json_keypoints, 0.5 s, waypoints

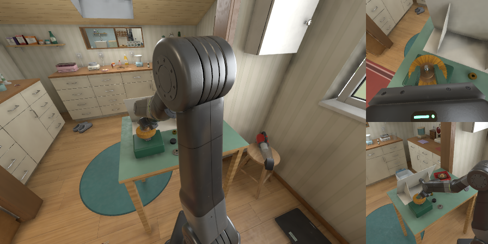R 412 419 167, 29 61 -74, 91 -42 0, 35. Base. Camera -86 30 613, 78 26 -57, 32 -95 0
{"arm": {"points": [377.6, 345.9, 255.4, 387.0, 430.7, 166.6, 436.8, 407.4, 166.7]}, "base": [0.0, 0.0, 0.000]}

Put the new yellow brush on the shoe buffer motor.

{"arm": {"points": [377.0, 346.4, 212.7, 377.7, 435.6, 123.9, 446.2, 402.8, 124.0]}, "base": [0.1, -0.2, 0.000]}
